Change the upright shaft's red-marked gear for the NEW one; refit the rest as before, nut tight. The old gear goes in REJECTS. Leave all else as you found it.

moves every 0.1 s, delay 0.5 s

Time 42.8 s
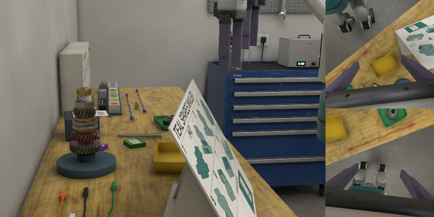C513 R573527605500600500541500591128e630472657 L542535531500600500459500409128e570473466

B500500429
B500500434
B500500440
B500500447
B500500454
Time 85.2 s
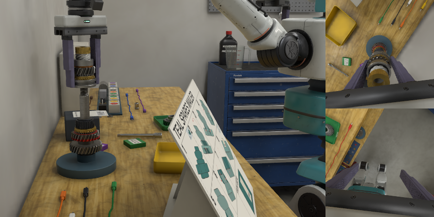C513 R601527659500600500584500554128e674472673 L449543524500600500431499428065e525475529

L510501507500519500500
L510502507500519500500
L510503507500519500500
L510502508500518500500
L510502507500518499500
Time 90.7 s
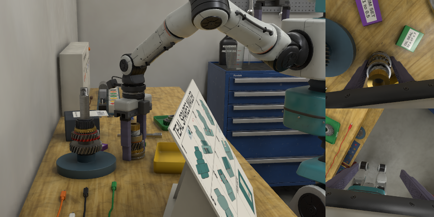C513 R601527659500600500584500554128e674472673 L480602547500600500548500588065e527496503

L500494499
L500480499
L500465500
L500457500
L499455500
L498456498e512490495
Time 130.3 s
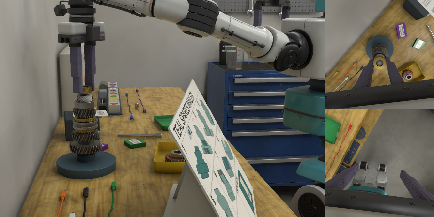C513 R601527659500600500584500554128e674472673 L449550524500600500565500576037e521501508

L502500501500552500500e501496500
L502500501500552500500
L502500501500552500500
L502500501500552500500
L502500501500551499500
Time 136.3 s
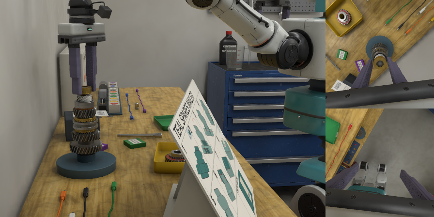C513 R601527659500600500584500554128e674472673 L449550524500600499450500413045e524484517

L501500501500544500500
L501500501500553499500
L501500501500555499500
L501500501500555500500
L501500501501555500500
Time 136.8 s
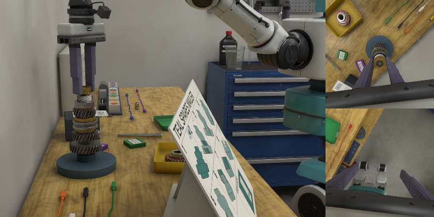C513 R601527659500600500584500554128e674472673 L449550524500600499438499422037e524485516

L501500501500555499500
L501500501500555499500
L501500501500555499500
L501500501500556499500
L501500501500556499500
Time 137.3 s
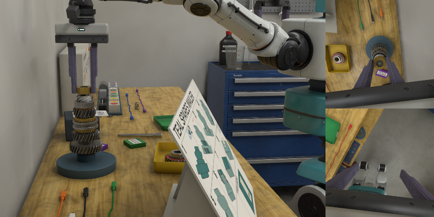C513 R601527659500600500584500554128e674472673 L449550524499600500401500511037e524489512

L501500501500555499500
L501500501500555499500
L501500501500555499500
L501500501499555500500
L501500501499555500500
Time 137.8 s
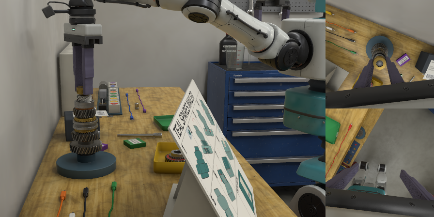C513 R601527659500600500584500554128e674472673 L449551524499600500459500591037e523493510

L501500501500555500500
L501500501500555500500
L501500501499555500500
L501500501499555500500
L501500501500555500500
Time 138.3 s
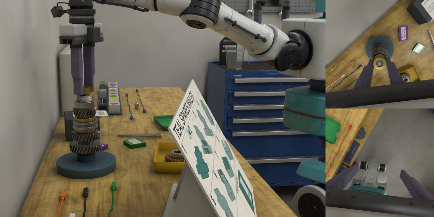C513 R601527659500600500584500554128e674472673 L449551524500600500557500582037e522496509

L501500501500555500500
L501500501500555500500
L501500501500555500500
L501500501500555500500
L501500501500555500500
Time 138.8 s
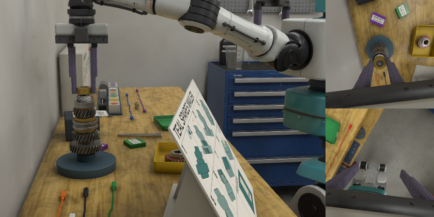C513 R601527659500600500584500554128e674472673 L449551524500600500600500493037e521499508

L501500501500555500500
L501500501499552500510e498505499
L501500501499535500508
L501500501500517499500
hold
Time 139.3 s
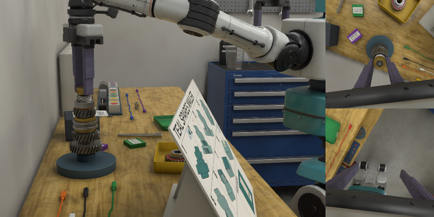C513 R601527659500600500584500554128e674472673 L449551524500600500546500411037e521501508

L500500499500501500500
hold
hold
hold
hold
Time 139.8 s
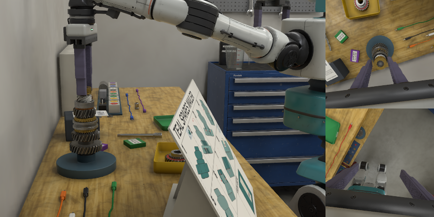C513 R601527659500600500584500554128e674472673 L450551524500600500493500400046e520502508

L500500500500477500500
L500500500500454500500
L500500500500446500500
L500500500500445500500
L500500500500445500500
L500500500500445500500e501499500
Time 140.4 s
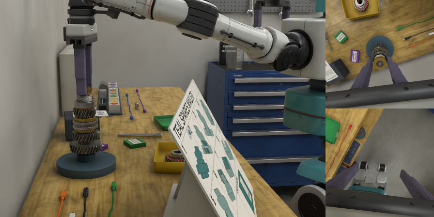C513 R601527659500600500584500554128e674472673 L450551524500600500507500400045e520502507

L500500500500445500500
L500500500500445500500
L500500500500445500500
L499500500500445501500
L499500500500445501500
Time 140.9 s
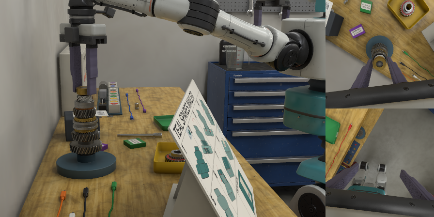C513 R601527659500600500584500554128e674472673 L450551524500600500589500455045e521500508

L500500500500445500500
L500500500500445500500
L500500500500445500500
L500499500500445501500
L500500500500446501500e502497500
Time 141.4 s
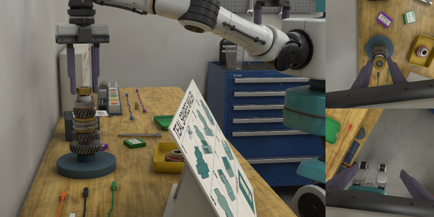C513 R601527659500600500584500554128e674472673 L449551524500600499584500554045e522498508

L500500500500446500500
L500500501501445500500
L500500500500445500500
L500500500500445500500
L500500500500445500500
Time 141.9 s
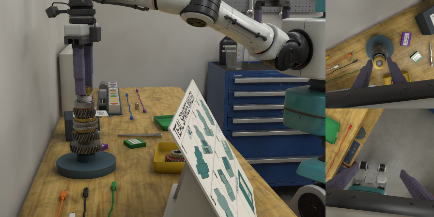C513 R601527659500600500584500554128e674472673 L449551524500600499496501600045e522495509

L500500500500445500500
L500500500500445500500
L500499500500445500500
L500500500500446500500
L500500500500445500500e501494503
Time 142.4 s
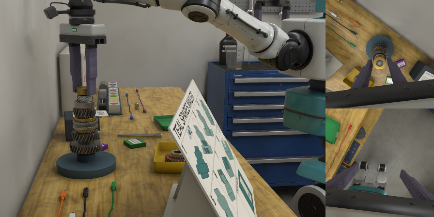C513 R601527659500600500584500554128e674472673 L449551524500600500411500546045e523491511

L500500500500445500500
L500500500500449500500
L501500500500468500500
hold
hold
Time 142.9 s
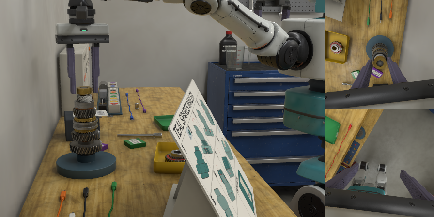C513 R601527659500600500584500554128e674472673 L449551524500600500415500447045e524487514

L500500500500500500460
L500500500500500500460
L500500500500500500460
hold
hold
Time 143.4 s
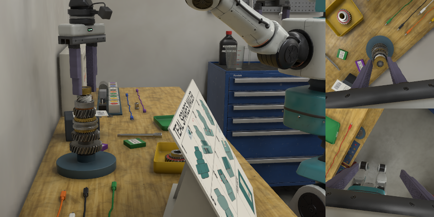C513 R601527659500600500584500554128e674472673 L450551524500600500451500413045e524485515

hold
L500500500500501500460
L500500501500501500490
L500500501500504500490
L500500501500523500490
L500500501500543500500
L500500501500553500500
L500500501500555500500
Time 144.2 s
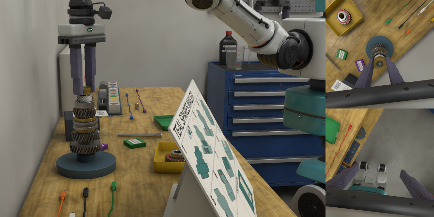C513 R601527659500600500584500554128e674472673 L449551523500600500450500413037e524485515

L501500501500555500500
L501500502500555500500
L501500502500555499500
L501500502500555499500
L501500502500555500500
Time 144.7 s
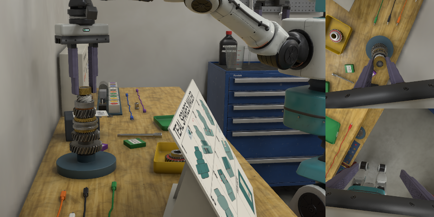C513 R601527659500600500584500554128e674472673 L449551523500600500408500460037e524488513

L502500501500555499500
L502500501500555499500
L502500501500555499500
L502500501500555499500
L502500501500555499500
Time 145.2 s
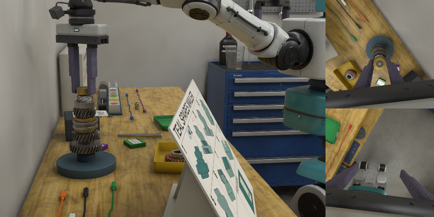C513 R601527659500600500584500554128e674472673 L449551523500600500419500558037e523492510

L502500501499555499500e497509498
L502500500499555499500
L502500500499555499500
L502500500499555500500
L502500500500555500500
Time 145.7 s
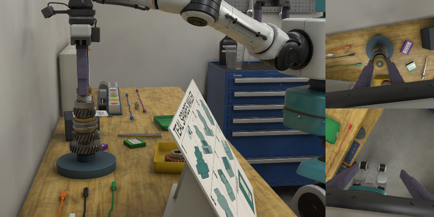C513 R601527659500600500584500554128e674472673 L449551524499600500508500600037e522495509

L501500500500556500500
L501500500499555500500
L501500500499555500500
L501500500500555500500
L501500500500554500500
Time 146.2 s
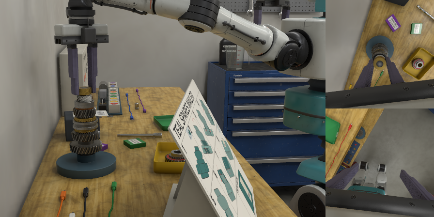C513 R601527659500600500584500554128e674472673 L449551524500600500590500544037e521499508

L501500500500554500500
L500500500500555500500
L500500500499555500500
L500500500499551500510
L500500500500534500508
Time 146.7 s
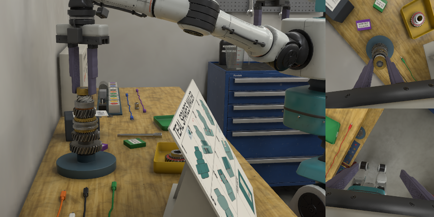C513 R601527659500600500584500554128e674472673 L449551524500600500584500445037e521501507

L500500500500516500500
hold
L500500501500501500500
hold
L500500500
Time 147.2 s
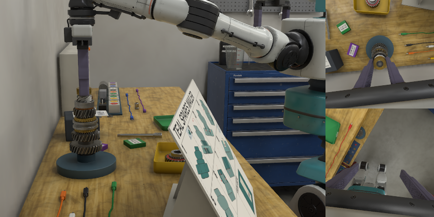C513 R601527659500600500584500554128e674472673 L450551524500600500502500400037e521502507

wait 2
L500500500500477500500
L500500500500454500500e499500501
L500500500500446500500
L500500500500445500500
L500500499500445500500
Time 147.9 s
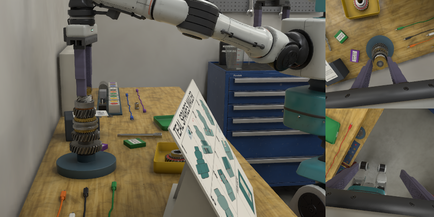C513 R601527659500600500584500554128e674472673 L449551524500600500493500400045e521502507

L500500499500445500500
L500499500500445500500
L500500500500445500500
L500500501501446500500
L500500500500446500500e501499500
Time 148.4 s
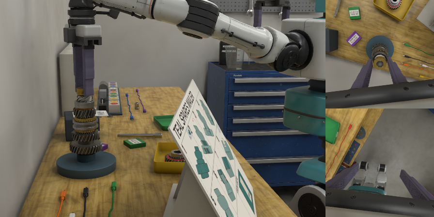C513 R601527659500600500584500554128e674472673 L449551524500600500571500430045e521501508

L500500500500445500500
L500500500500445501500
L500500500500445501500
L500500500500445500500
L500500500500445500500
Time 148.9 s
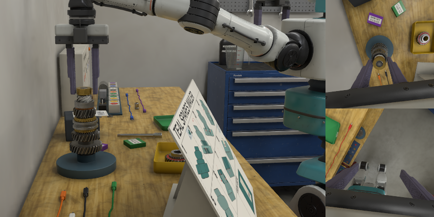C513 R601527659500600500584500554128e674472673 L449551524500600500597500526045e521499508

L500499500500446500500
L500500500500446500500
L500500500500445500500
L500500500500445500500
L500500500500445501500
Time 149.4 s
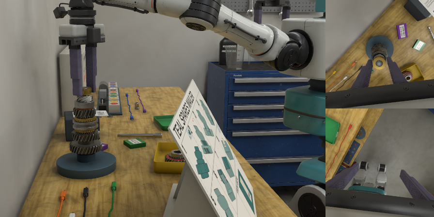C513 R601527659500600500584500554128e674472673 L450551524500600500526500597045e522496509

L500500500500445501500
L500500500500445500500e501495503
L500500500500446500500
L500500500500446500500
L500499500500445500500
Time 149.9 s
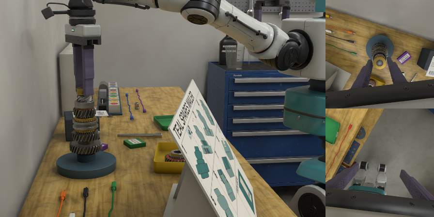C513 R601527659500600500584500554128e674472673 L449551524500600500430500572045e523492511

L500500500500445500500
L500500500500445500500
L500500500500449500500
L500500500500469500500
L500500500500489500500
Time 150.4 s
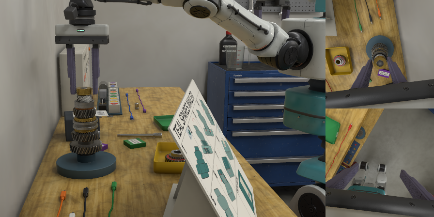C513 R601527659500600500584500554128e674472673 L450551524500600500403500476045e524488513

L500500500
L500500500500500500460
L500500500500501500460
L500500500500501500460
L501500501501500500463
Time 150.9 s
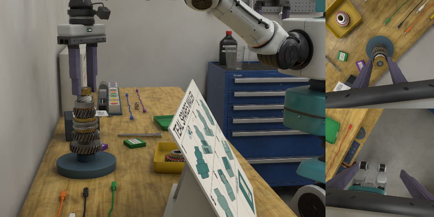C513 R601527659500600500584500554128e674472673 L450551524500600499450500414045e524485516

L501500501501504500500
L501500501500523500500
L501500501500543500500
L501500501500553499500e498512491
L501500501500555499500
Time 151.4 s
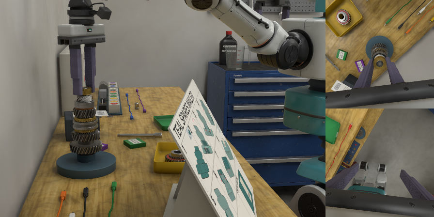C513 R601527659500600500584500554128e674472673 L449551524500600499450499414037e524485516

L501500501500555500500
L501500501501555499500
L501500501500555499500
L501500501500556500500
L501500501500555499500
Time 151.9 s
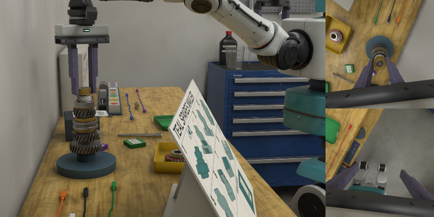C513 R601527659500600500584500554128e674472673 L449551523500600499408500461037e524489512

L501500501500555499500
L501500501500555499500
L502500501500555499500
L502500501500555499500
L502500501500555499500
